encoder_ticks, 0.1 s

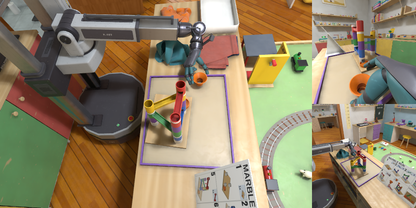R joints 3 84 168 -60 -95 150, 688 -226 828, 35 -60 -72, -76 -63 16, 93, tips 15 -8 122, 24 101 120, 6 103 123, -9 32 79, -18 32 70. Torso joints 515. Base. Camera 607 -832 1662, -13 48 -87, 99 3 -14
2077,3001,168,1363,969,3756,93,15,-8,122,24,101,120,6,103,123,-9,32,79,-18,32,70,515,0,0,2048

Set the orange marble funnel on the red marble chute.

2078,2987,171,1364,977,3767,93,15,-7,122,24,101,119,6,102,123,-9,32,78,-17,32,71,515,0,0,2048
